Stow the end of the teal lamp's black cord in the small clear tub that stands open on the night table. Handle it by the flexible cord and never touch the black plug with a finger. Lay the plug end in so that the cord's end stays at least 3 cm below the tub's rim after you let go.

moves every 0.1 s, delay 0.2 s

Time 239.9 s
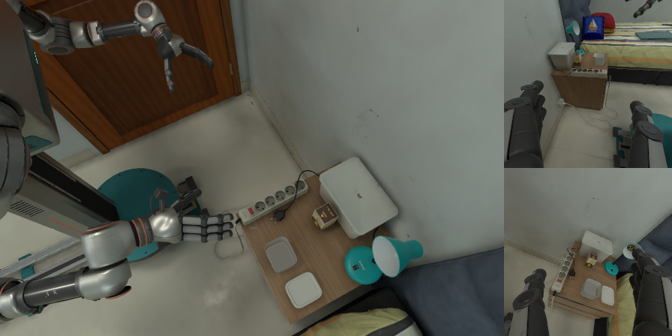C565 R468678308579543543560458432126t500425645i523574647m500574647r477574647e343665257 L441700429555542428418512444126t500576645i523426647m500426647r477426647e327685462

hold
Re503495491
Re507487478
Re511482471
Re512481471
R501500501502501501500t500505500i500495500m500495500r500495500e510487479
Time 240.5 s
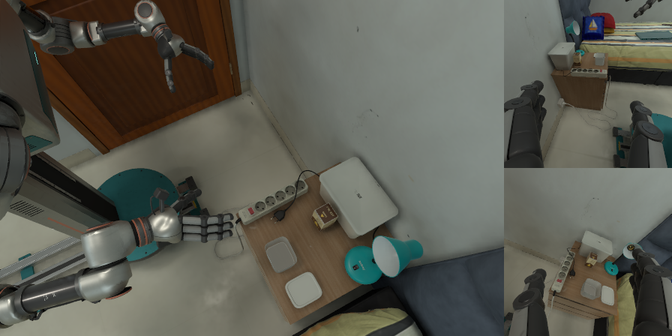C565 R468678308579543543560458432126t500425645i523574647m500574647r477574647e344662253 L441700429555542428418512444126t500576645i523426647m500426647r477426647e327685462

R501501503506502502500t500510500i500490500m500490500r500490500
R503503506513504505500t500511500i500489500m500489500r500489500
R507506510523506510500t500510499i500489499m500489499r500489499
R510509513532508515500t500508499i500489499m500489499r500489499
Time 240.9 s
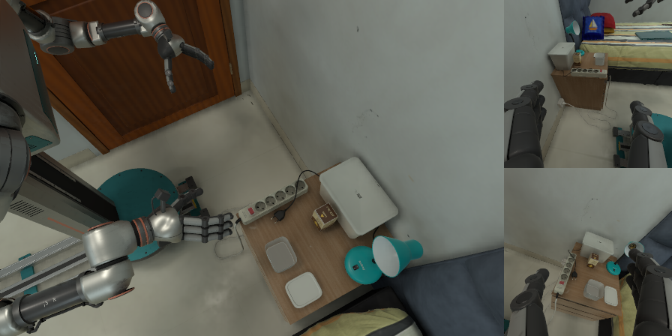C565 R468679309579542544559464428118t500431646i523566647m500566647r477566647e348657244 L441700429555542428418512444126t500576645i523426647m500426647r477426647e327685462

R511511516537508519500t500507500i500489500m500489500r500489500
R512511518539508521500t500506500i500488500m500488500r500488500e512522516
R513511519540507523500t500507500i500487500m500487500r500487500e511525521
R513512519539506525500t500508500i500488500m500488500r500488500e511524523
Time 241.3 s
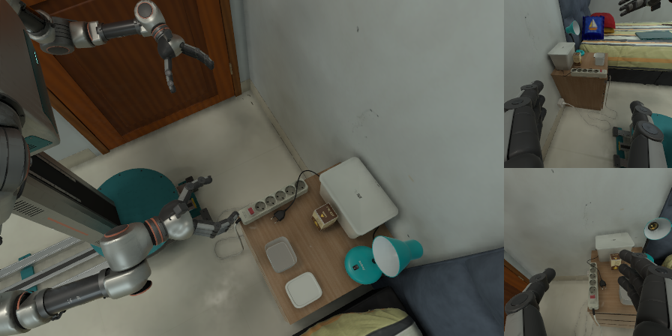C565 R472682314577536553554509416097t500440645i523555646m500555646r477555646e352664248 L441700429555542428418512444126t500576645i523426647m500426647r477426647e327685462

R513513519538506526500t500509499i500488500m500488500r500488500e514520518
R513513519537506527500t500509499i500489500m500489500r500489500e515517514
R512513518536505528500t500510500i500495500m500495500r500495500e515517515
R512513518535505530500t500510500i500496500m500496500r500496500
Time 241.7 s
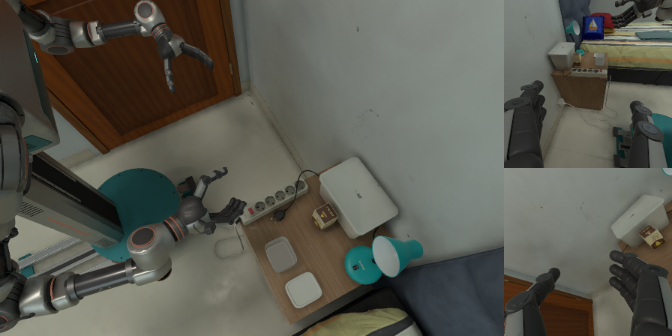C565 R479688324572524566527578443073t500448645i523539647m500539647r477539647e358674257 L441700429555542428418512444126t500576645i523426647m500426647r477426647e327685462

R513513518534505531500t500511500i500498500m500498500r500498500
R513513518533505532500t500511500
R512513518532505533500t500508499i500494499m500494499r500494499
R512513517531506534500t500501500i500499500m500499500r500499500
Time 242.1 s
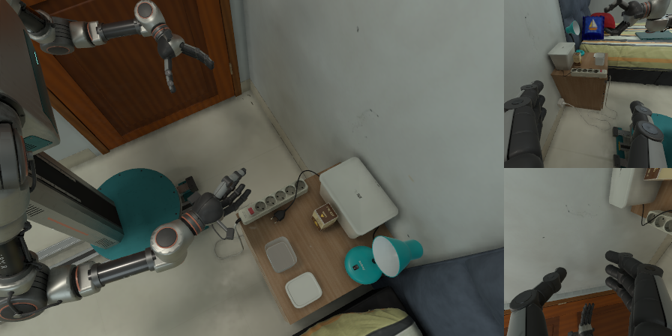C565 R485693332568516572484598494058t500459645i523534647m500534647r477534647e365681263 L441700429555542428418512444126t500576645i523426647m500426647r477426647e327686462

R513514517530507535500t500503500i500499500m500499500r500499500
R513515517529507536500t500501500i500502500m500502500r500502500
R512515517529508536500i500501500
R512515516528510536500t500501500m500501500r500501500
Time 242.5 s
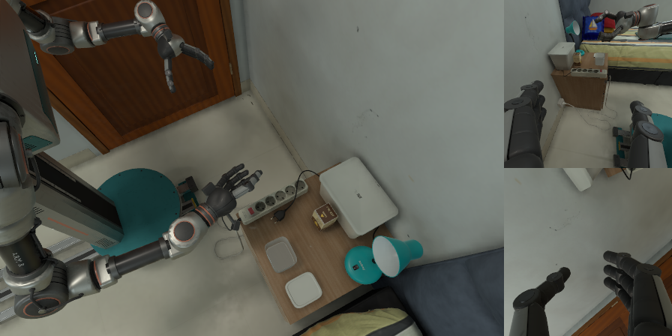C565 R491700339567514573441569542050t500464645i523532646m500532646r477532646e374684265 L441700429555542428418512444126t500576645i523426647m500426647r477426647e327686462

R512514516527511537500
R512515516526513537500
R513515515525515537500
R512515515525516536500
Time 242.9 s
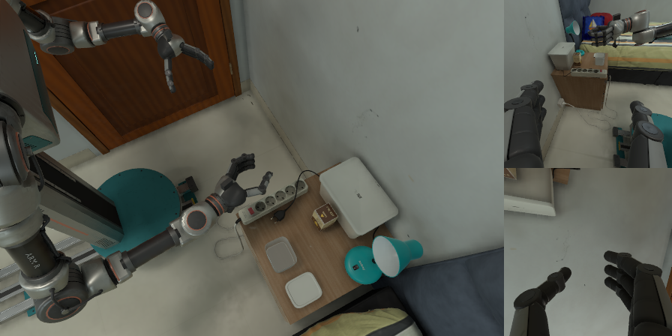C565 R496705345569517570428515568050t500465645i523533646m500533646r477533646e384685263 L441700429555542428418512444126t500576645i523426647m500426647r477426647e327686462

R512516515524518536500
R512516515524520535500
R512517514523522534500
R512517514523524533500
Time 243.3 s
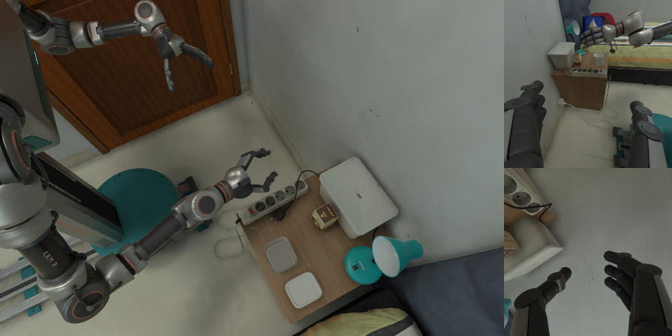C565 R503713352574530560462445574050t500465645i523533646m500533646r477533646e395686263 L441700429555542428418512444126t500576645i523426647m500426647r477426647e327686462

R512517514522526532500
R512517514521527531500
R513518513521529529500
R513520512520532528500
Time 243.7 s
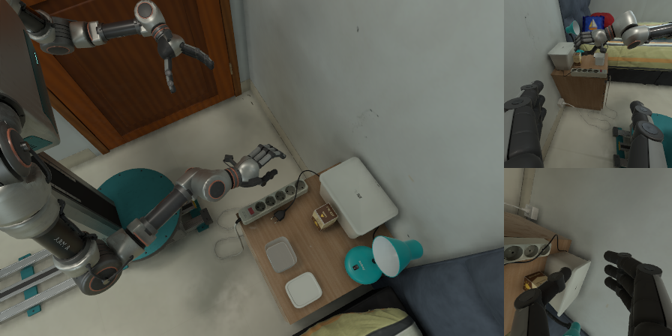C565 R508722358576546546521416550050t500465645i523533646m500533646r477533646e398691277 L441700429555543428418512444126t500576645i523426647m500426647r477426647e327686462

R513520512518533526500e497504574
R515522511515535524500e504497576
R516526510512537522500e515491568
R515529511506532518500e527490545
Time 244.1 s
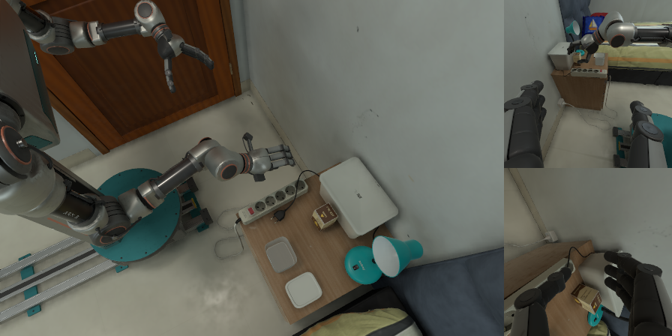C565 R514731363571564528567426501050t500465645i523533646m500533646r477533646e396695306 L441700429555542428418512444126t500576645i523426647m500426647r477426647e327686462

R517530509498521510500e532491527
R515527505494511505500e527492520
R510519503495506503500e518493514
R506510501497503501500
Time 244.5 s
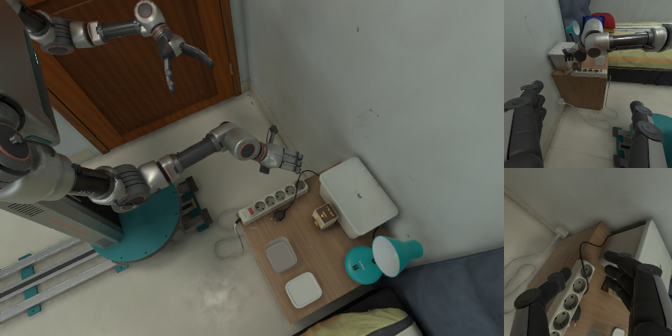C565 R521744366563578506575442467050t500465645i523533646m500533646r477533646e407692327 L441700429555542428418512444126t500576645i523426647m500426647r477426647e327686462

R503504500
hold
hold
R503507500
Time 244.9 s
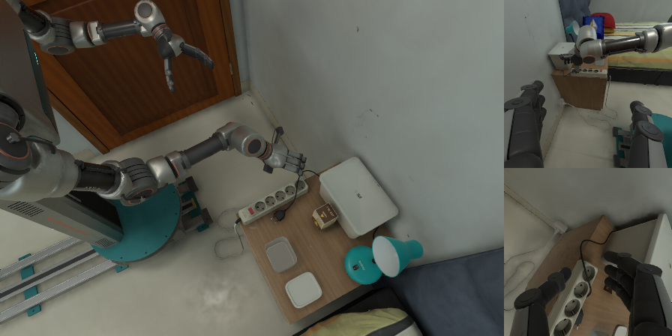C565 R524748367561579501575443466050t500465645i523533646m500533646r477533646e413690331 L441700429555542428418512444126t500576645i523426647m500426647r477426647e327686462

R506516500499500500500
R509522500
R510524501
R509520501
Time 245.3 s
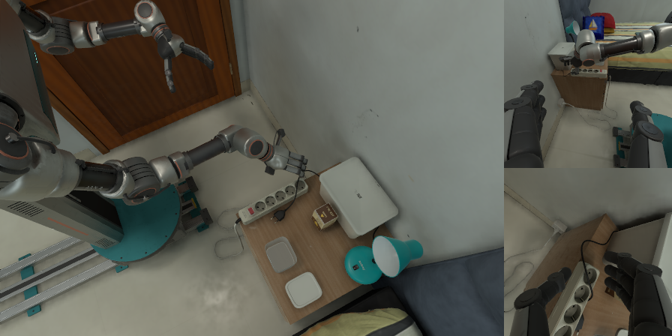C565 R525751367561579500574442467050t500465645i523533646m500533646r477533646e415689331 L441700429555542428418512444126t500576645i523426647m500426647r477426647e327686462

R507516500
R506513500
R506510500
R503506500
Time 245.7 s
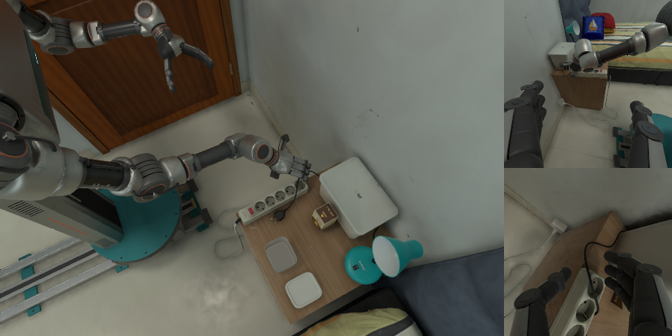C565 R529761367561579500574442467050t500465645i523533646m500533646r477533646e422687332 L441700429555542428418512444126t500576645i523426647m500426647r477426647e327686462

hold
hold
Rt500510500m500492500
Rt500523500m500488501
Rt500523500m500488501
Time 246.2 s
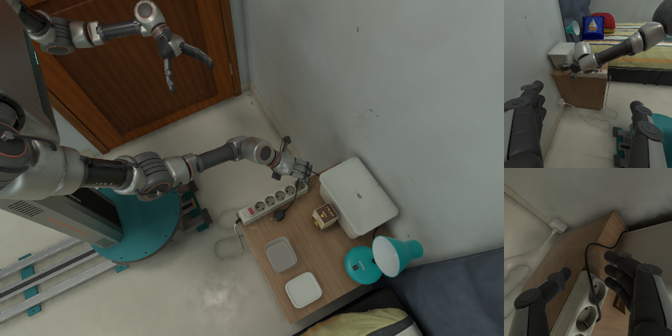C565 R530763367561579500574442467050t500465645i523533646m500533646r477533646e425685333 L441700429555542428418512444126t500576645i523426647m500426647r477426647e327686462

Rt500520499m500487501
Rm500486499
Rm500485498
hold
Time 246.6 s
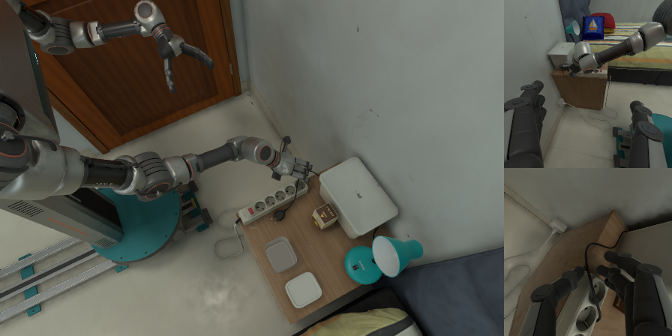C565 R530763367561579500575442467014t500487645i523533646m500519648r477533646e425686333 L441700429555542428418512444126t500576645i523426647m500426647r477426647e327686462

hold
hold
R501492501
R501484501
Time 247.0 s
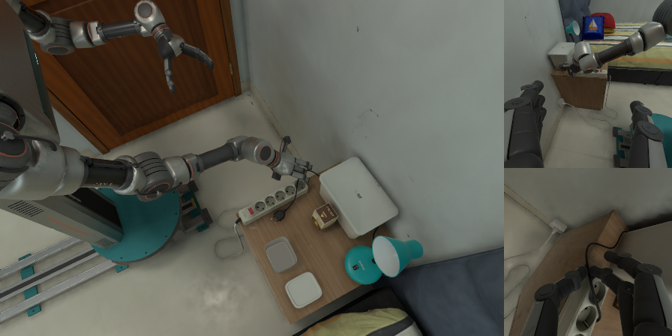C565 R530763367561579500575442467001t500491644i523533646m500509647r477533646e425686333 L441700429555542428418512444126t500576645i523426647m500426647r477426647e327686462

R502478501
R503474502501500501500
R506473503503501501500
R510473505505503500500
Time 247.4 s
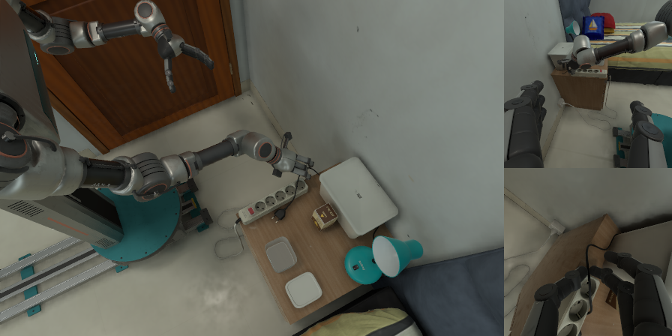C565 R531756367561579500575442467001t500491644i523533646m500509647r477533646e423686333 L441700429555542428418512444126t500576645i523426647m500426647r477426647e327686462

R515475507508506500500
R519478508511508501500
R522480509513509501500
R522481509513509501500
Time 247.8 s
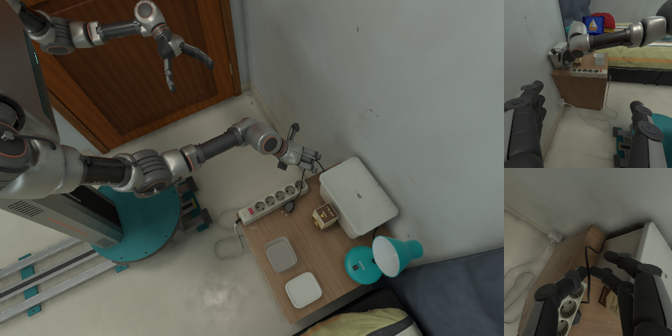C565 R535746369561579504573446459001t500491644i523533646m500509647r477533646e424685335 L441700429555542428418512444126t500576645i523426647m500426647r477426647e327686462

R521481509513509500500
R521481509513509500500
R520482509513508501500
R518484508511507501500
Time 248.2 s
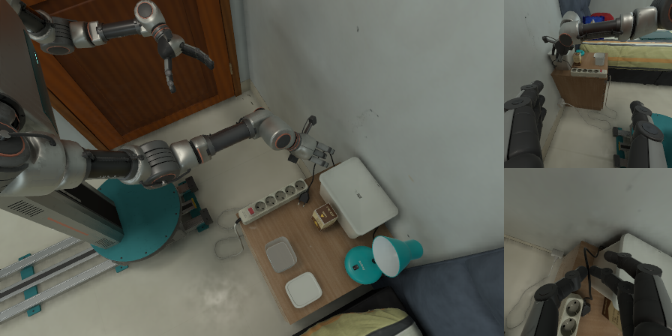C565 R546736373562577512565458437001t500491644i523533646m500509647r477533646e430681339 L441700429555542428418512444126t500576645i523426647m500426647r477426647e327686462

R514488505509506500500
R509491504506504500500
R504496502503502500500
hold
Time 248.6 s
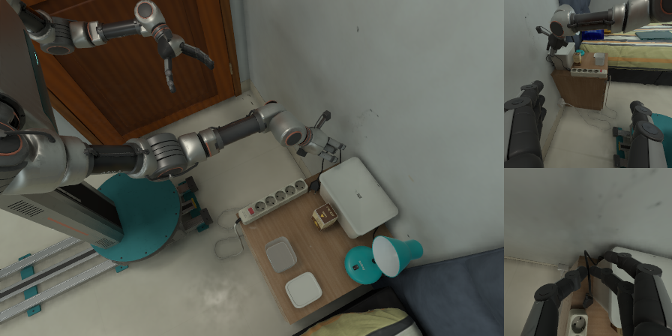C565 R553730376563575518558469425001t500491644i523533646m500509647r477533646e436677342 L441700429555542428418512444126t500576645i523426647m500426647r477426647e327686462

hold
hold
R501497500501501500500
R503494500503502499500
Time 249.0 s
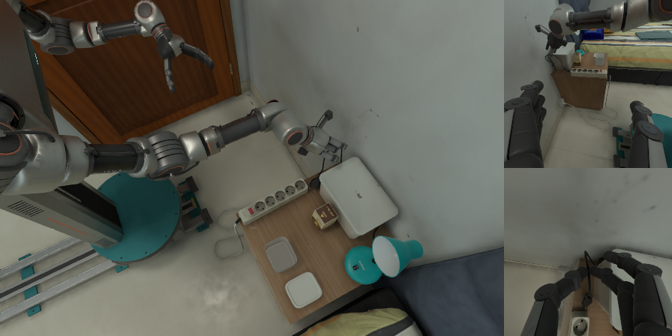C565 R554729376564575518557470424001t500491644i523533646m500509647r477533646e437676342 L441700429555542428418512444126t500576645i523426647m500426647r477426647e327686462

R506491501505502499500
R507488501506503499500
R509483501508505498500
R509479502509506497500
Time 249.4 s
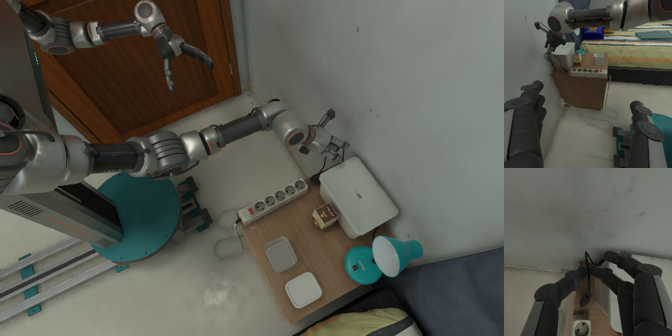C565 R556726377565573520555473421001t500491644i523533646m500509647r477533646e437676343 L441700429555542428418512444126t500576645i523426647m500426647r477426647e327686462

R511474501509506497500
R511471500509506498500e503497502
R510468499509506498500
R510466497508506498500
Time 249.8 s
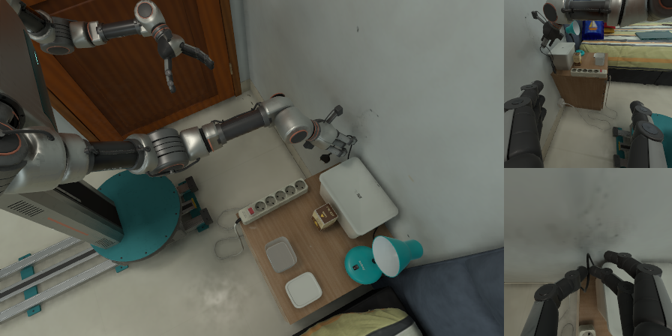C565 R560716377570567524547482413001t500491644i523533646m500509647r477533646e437675344 L441700429555542428418512444126t500576645i523426647m500426647r477426647e327686462

R509466495506506499500
R508466493505505499500
R508468490503505500500
R509469487502504501500
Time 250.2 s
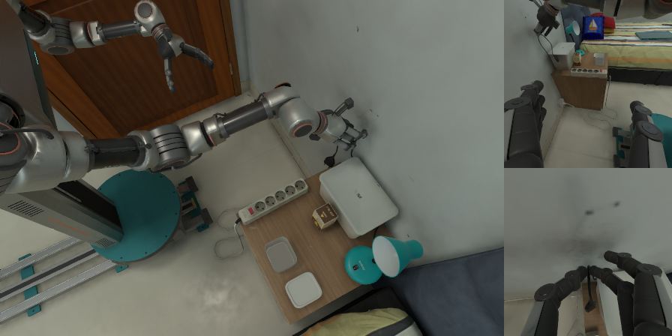C565 R564701375574563525538491408001t500491644i523533646m500509647r477533646e439673346 L441700429555542428418512444126t500576645i523426647m500426647r477426647e327686462

R510471483501503501500
R512474480501503501500
R508484487
R503495496500501500500
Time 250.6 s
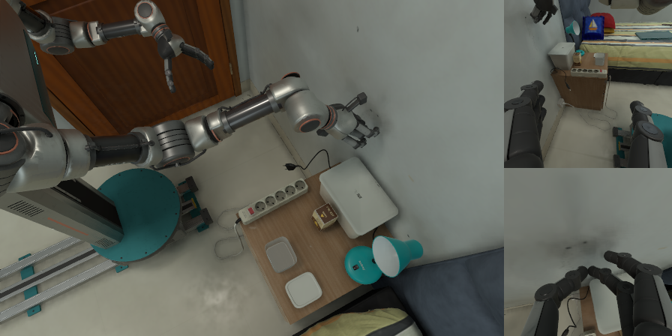C565 R568688368575563522533494406000t500491644i523533646m500507646r477533646e442670347 L441700429555542428418512444126t500576645i523426647m500426647r477426647e327686462

hold
hold
R500500500
hold
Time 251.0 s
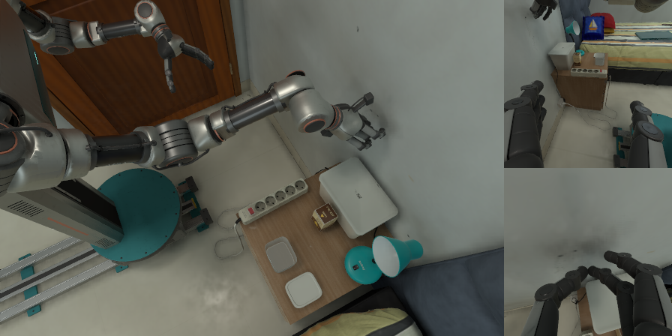C565 R570685366575563522532495405000t500491644i523533646m500507646r477533646e444668346 L441700429555542428418512444126t500576645i523426647m500426647r477426647e327686462

hold
hold
hold
hold
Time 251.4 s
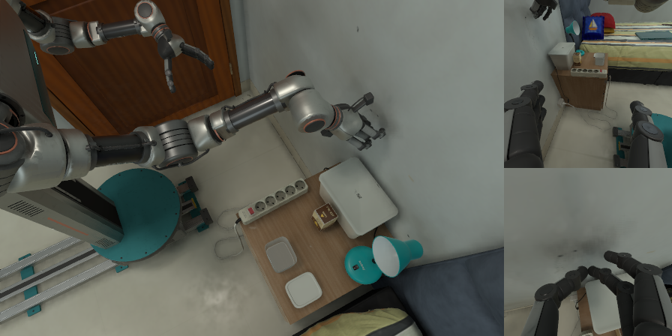C565 R570685366575563521532495405000t500491644i523533646m500507646r477533646e444668346 L441700429555542428418512444126t500576645i523426647m500426647r477426647e327686462

hold
hold
hold
hold
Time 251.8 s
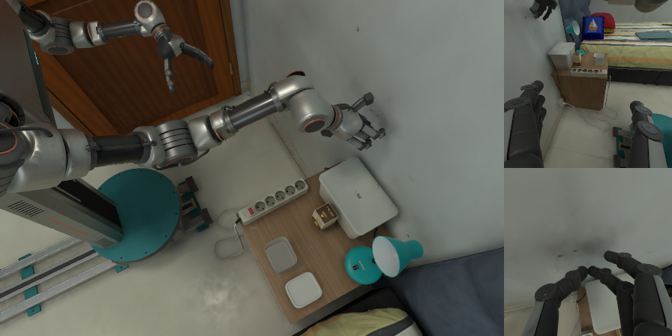C565 R570685366575563521532495405000t500491644i523533646m500507646r477533646e444668346 L441700429555542428418512444126t500576645i523426647m500426647r477426647e327686462

hold
hold
hold
hold
